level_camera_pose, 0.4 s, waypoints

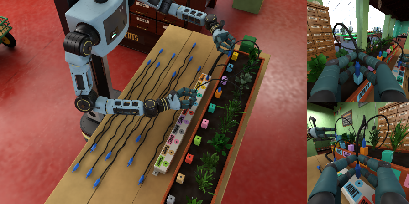R 192 1092 837, 94 -1 33, 33 4 -94, 1, tips 19 -10 130, 19 7 129, -19 12 130, -19 -12 130. L 382 1003 1065, 32 1 -95, -95 2 -32, 2, tips 18 8 132, 19 -10 132, -19 -12 131, -19 11 131. Base. Camera 1202, 0 81 59, 100 0 0
R548773459594499533533504406001t500500500i500500500m500500500r500500500 L595751516532501405405502468002t500500500i500500500m500500500r500500500 B500500500

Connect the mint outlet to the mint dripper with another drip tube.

R550776460594498533533503406000t500508496i500488494m500484493r500517492 L598754507533497406406502467000t500484492i500523488m500522489r500479490
